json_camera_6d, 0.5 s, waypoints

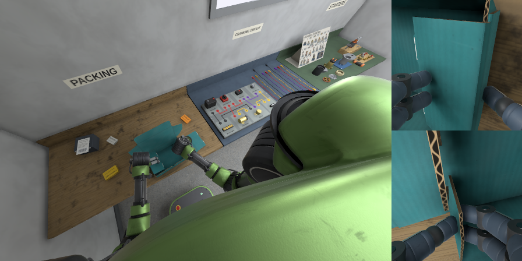R -115 92 941, -39 15 91, -82 39 -42, 0, tips 0 -6 141, 12 8 144, -12 8 144. L -280 220 854, 20 17 97, -81 58 6, 50, tips 0 34 145, 12 -34 146, -12 -32 146. Base. Camera 920, 0 -50 -87
{"right": {"position": [-0.115, 0.092, 0.941], "rotation": [0.416, 0.909, 0.027, -0.822, 0.389, -0.416], "gripper": 0.000, "thumb": [0.000, -0.006, 0.141], "index": [0.012, 0.008, 0.144], "middle": [-0.012, 0.008, 0.144]}, "left": {"position": [-0.280, 0.220, 0.854], "rotation": [0.546, 0.798, -0.254, -0.815, 0.577, 0.061], "gripper": 0.050, "thumb": [0.000, 0.034, 0.145], "index": [0.012, -0.034, 0.146], "middle": [-0.012, -0.032, 0.146]}, "base": [0.000, 0.000, 0.000]}

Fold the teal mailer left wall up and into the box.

{"right": {"position": [-0.114, 0.094, 0.944], "rotation": [0.418, 0.908, 0.019, -0.823, 0.387, -0.416], "gripper": 0.000, "thumb": [0.000, 0.013, 0.132], "index": [0.012, -0.013, 0.131], "middle": [-0.012, -0.012, 0.133]}, "left": {"position": [-0.284, 0.233, 0.874], "rotation": [0.545, 0.797, -0.262, -0.837, 0.538, -0.103], "gripper": 0.039, "thumb": [0.000, 0.027, 0.144], "index": [0.012, -0.029, 0.146], "middle": [-0.012, -0.029, 0.146]}, "base": [0.000, 0.000, 0.000]}
